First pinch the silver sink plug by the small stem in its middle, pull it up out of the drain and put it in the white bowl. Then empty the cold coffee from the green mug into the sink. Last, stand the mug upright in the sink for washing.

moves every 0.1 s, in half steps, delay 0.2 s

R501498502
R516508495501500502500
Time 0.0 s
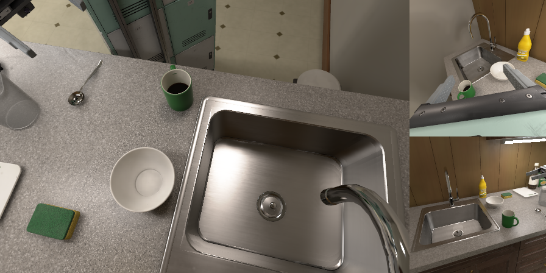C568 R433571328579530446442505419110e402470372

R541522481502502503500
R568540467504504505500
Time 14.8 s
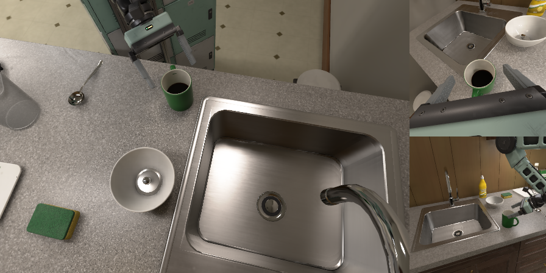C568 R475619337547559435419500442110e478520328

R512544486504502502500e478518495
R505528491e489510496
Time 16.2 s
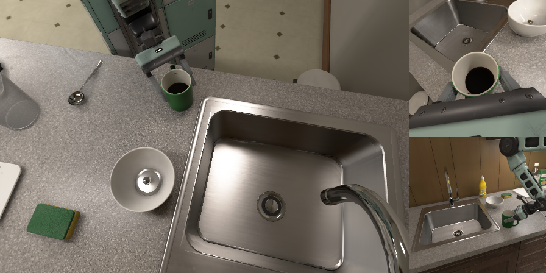C568 R478631333544563436417500444078e470525325

R501474502500500500490
R512458496500496500500
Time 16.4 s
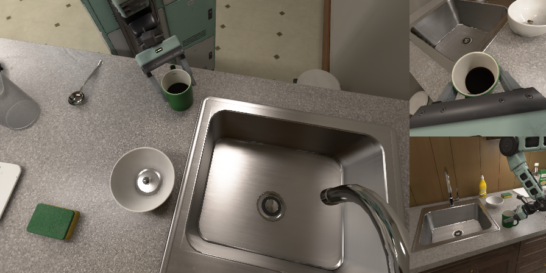C568 R478631333544563436417500444078e470525325

R530452484499490498500
R556456468497484500500
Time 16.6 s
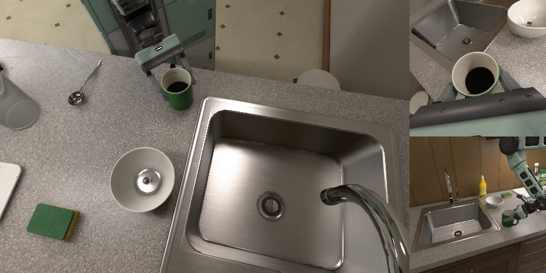C568 R478628333544563436417500444078e470523325

R581468454497480500500
R596480444500478500500
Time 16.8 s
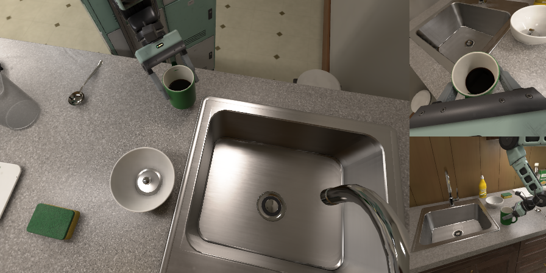C568 R481624331546563437420500441078e471517326

R601492441500478500500
R602498442500480500500
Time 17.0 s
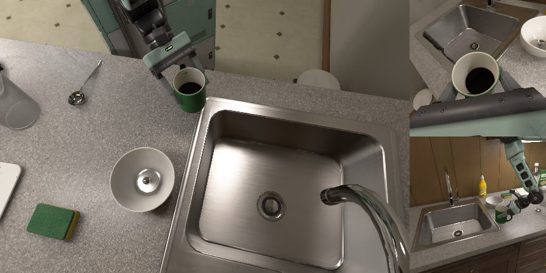C568 R489622326550563440424500435078e475510327

R603502444500480500500
R603506444500480500500
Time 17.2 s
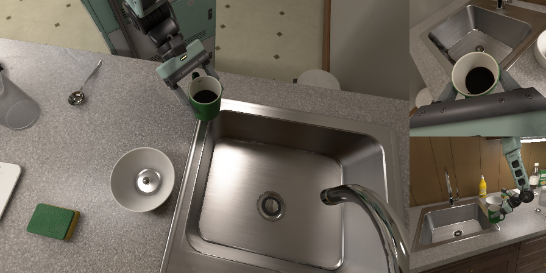C568 R499622320555563445429500430078e478504330

R600514446500478500500
R598524450499480498500
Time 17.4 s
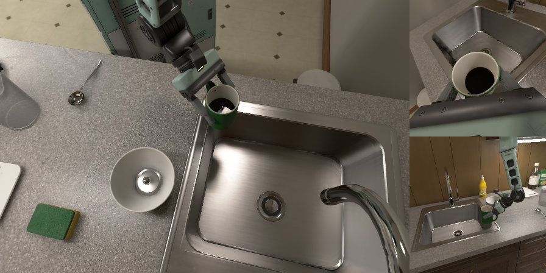C568 R512623312559563450435500424078e483501332

R597534452499478498500
R594542454500480500500
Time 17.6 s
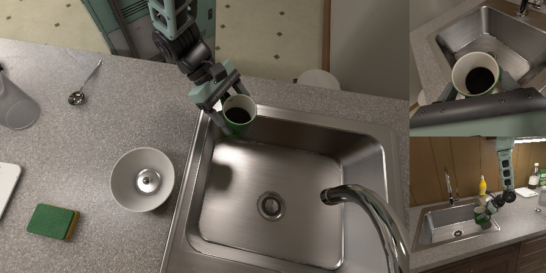C568 R519624308562563453439500421078e484502333

R591548454498480501500
R589554455498480501500
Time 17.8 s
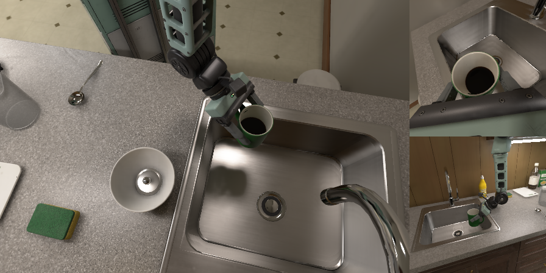C568 R528628304565563457445500416078e487505333

R588560456499478498500
R583560460498480494500
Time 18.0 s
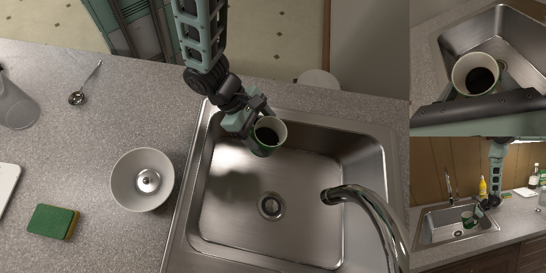C568 R539635298568563463452499412078e489514333

R578556464493482485500e499614506
R568548469489484473500
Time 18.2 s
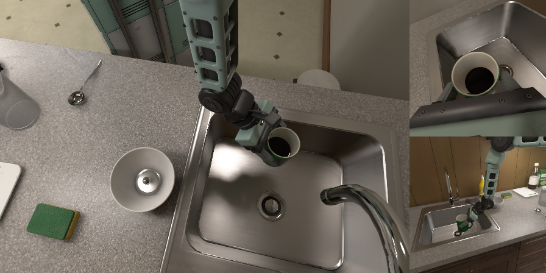C568 R546639294570563467457500410078e489518333

R555536479487486467500
R534522488489492470500
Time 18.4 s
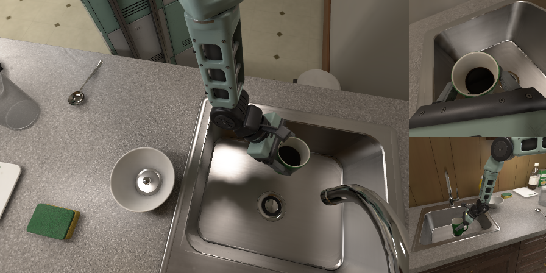C568 R553645290575558469463500407078e489529333

R516508498
hold
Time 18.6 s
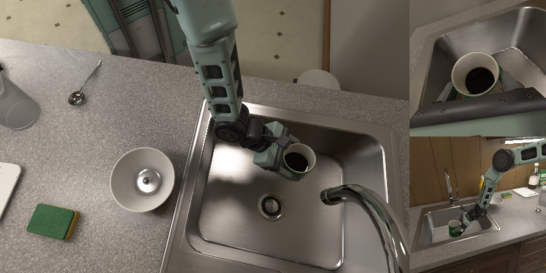C568 R559649288583548471467499406078e488541335

hold
hold
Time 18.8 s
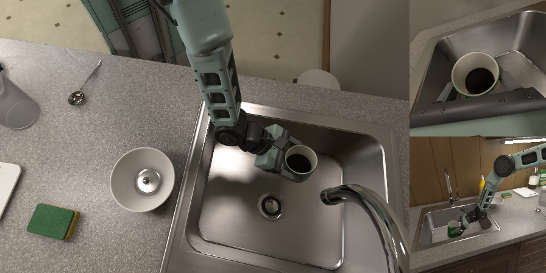C568 R560650288585544470467500406078e487547336

hold
R498496501530514489500
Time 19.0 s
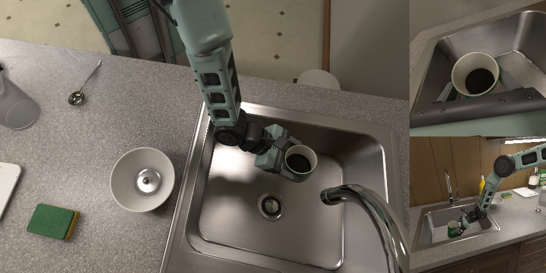C568 R560650288585544470467500406078e486547336

R498496501559530478500
R498496501582542471500
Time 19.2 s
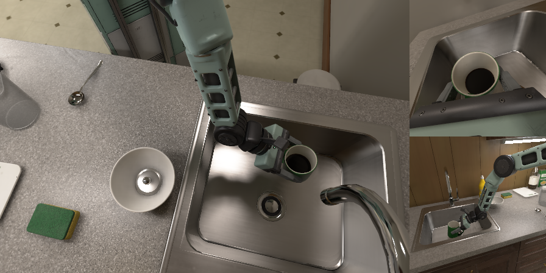C568 R560650288585544470467500406078e486547336

R500496503583544470500
R500496503580542472500e475506491
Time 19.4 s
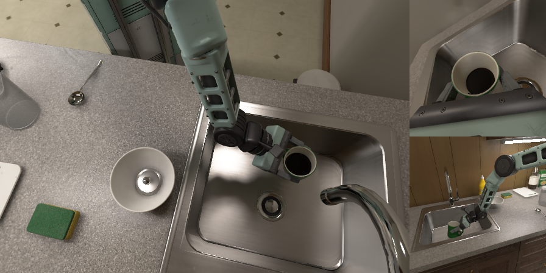C568 R560650288585544471455532417078e483548334

R500496503574538475500
R500496503564534478500
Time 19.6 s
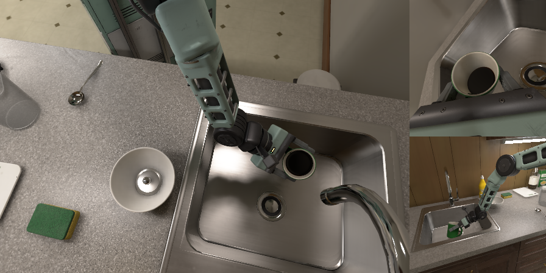C568 R560650288585544471450551431078e481549334

R498496501555530479500
R500496503548524483500
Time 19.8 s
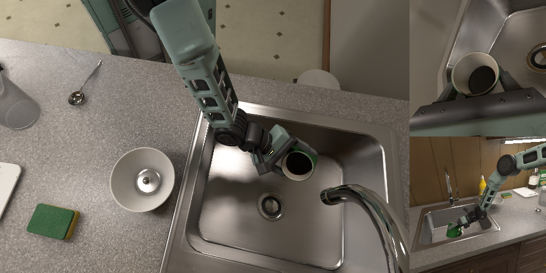C568 R560650288585544471447573457078e478549333

R500496503543522484500
R500496503542522485500
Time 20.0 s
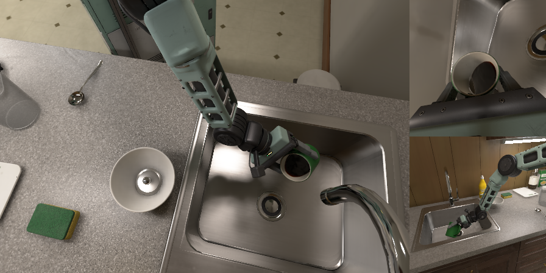C568 R560650288585544470448580470078e477550332

R500496503542522485500
R498496501542520485500
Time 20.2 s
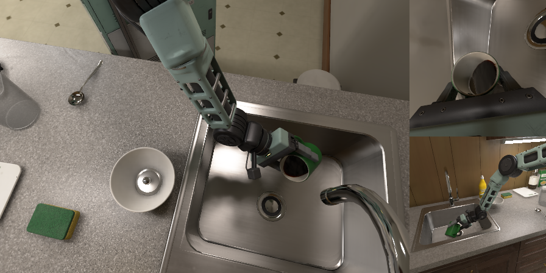C568 R560650288585543470451586486078e475550332

R500496503542520485500
R500496503542522485500
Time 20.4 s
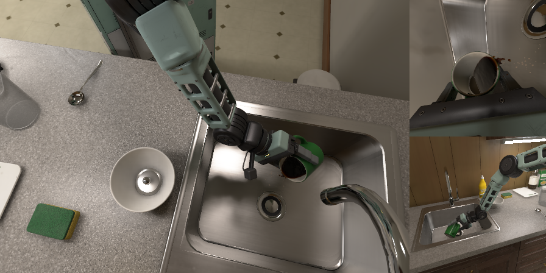C568 R560649288585544470455589502078e474551332

R500496503544524485500
R500496503546524484500e493502498
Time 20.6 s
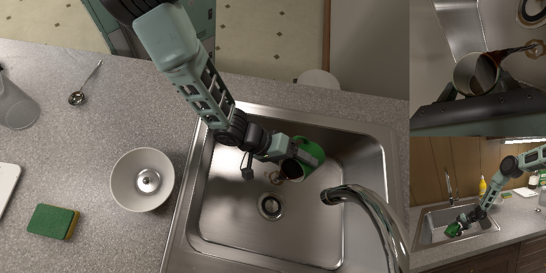C568 R560650288585544471460590517078e473552332

R500496503548524483500
R500496503551526480500
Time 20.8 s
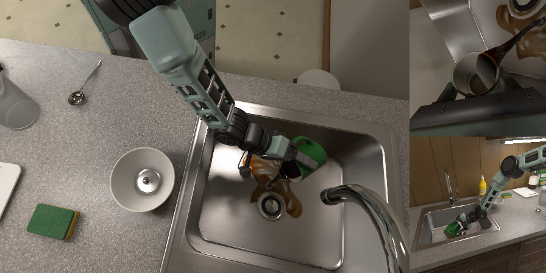C568 R560650288585544470466588533078e471552331

R498496501555528479500
R498496501562532479500
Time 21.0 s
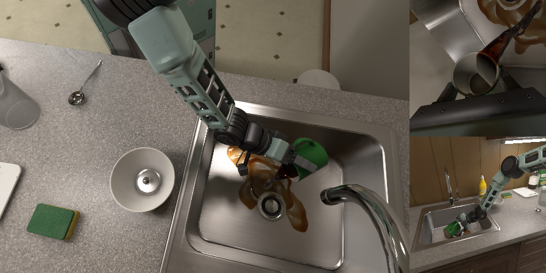C568 R560650288585544470475583549078e471552331

R500496503562532479500
R500496503544522485500
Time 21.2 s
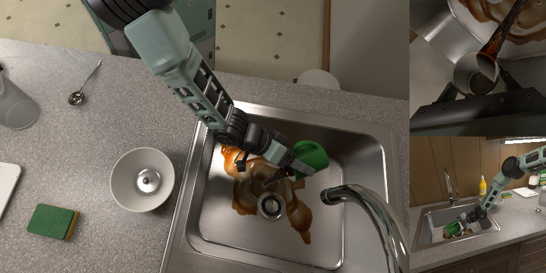C568 R559649288585543470486574566078e469553331

hold
hold
